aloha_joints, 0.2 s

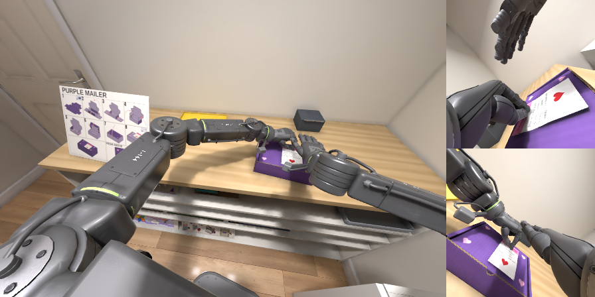R joints 81 42 -87 126 25 -81 85, 534 -83 132, 37 6 -93, 93 5 37, 24, tips 49 86 62, 22 119 83, 4 125 89, -14 121 83, -34 100 75. L joints 82 19 -100 64 -13 19 95, 644 -70 81, 24 -53 -82, -33 75 -58, 0, tips 13 -39 103, 21 -41 105, 5 -40 105, -8 -35 52, -18 -33 47. Torso joints 693. Base. Camera 129 30 507, 67 26 -70, 37 -93 0
[1.426, 0.333, -1.743, 1.124, -0.228, 0.338, 1.666, 0.00, 0.013, -0.039, 0.103, 0.021, -0.041, 0.105, 0.005, -0.040, 0.105, -0.008, -0.035, 0.052, -0.018, -0.033, 0.047, 1.411, 0.739, -1.512, 2.193, 0.431, -1.406, 1.479, 0.29, 0.049, 0.086, 0.062, 0.022, 0.119, 0.083, 0.004, 0.125, 0.089, -0.014, 0.121, 0.083, -0.034, 0.100, 0.075, 0.693, 0.000, 0.000, 0.000]

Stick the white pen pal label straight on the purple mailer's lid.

[1.453, 0.353, -1.761, 1.146, -0.228, 0.350, 1.685, 0.01, 0.014, -0.041, 0.102, 0.019, -0.037, 0.104, 0.005, -0.037, 0.103, -0.008, -0.035, 0.052, -0.018, -0.033, 0.048, 1.411, 0.739, -1.512, 2.190, 0.432, -1.405, 1.478, 0.30, 0.046, 0.087, 0.063, 0.022, 0.121, 0.081, 0.003, 0.129, 0.086, -0.014, 0.121, 0.083, -0.033, 0.103, 0.072, 0.692, 0.000, 0.000, 0.000]
